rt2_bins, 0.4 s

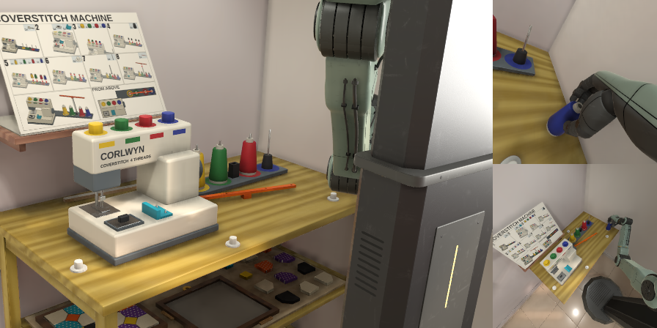R 540 -543 94, 16 -10 -98, 83 -53 19, 47, tips 19 23 149, 31 89 150, 8 89 150, -13 48 79. Base. Camera -598 759 615, 74 -60 -31, -61 -79 6

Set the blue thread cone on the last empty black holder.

0 128 128 128 128 128 128 169 128 127 128 128 123 128 128 123 128 128 128 128 128 128 128
